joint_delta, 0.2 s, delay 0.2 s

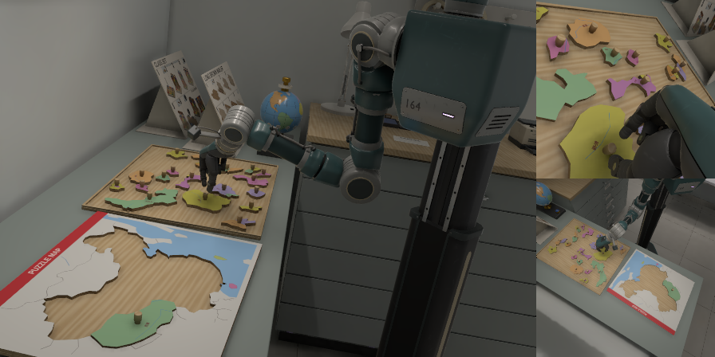R joints -17 4 48 118 -17 -89 56, 199 -520 61, 0 -1 -100, -21 -98 1, 10, tips 15 28 124, 15 65 125, 7 43 74, -10 40 66, -21 39 59. Torso joints 777. Base. Camera 959 545 564, -64 -70 -33, -76 63 14

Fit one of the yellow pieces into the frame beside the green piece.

R460533461464527517567495t500504500i500495500m500500500r500500499l500500500 B500500500
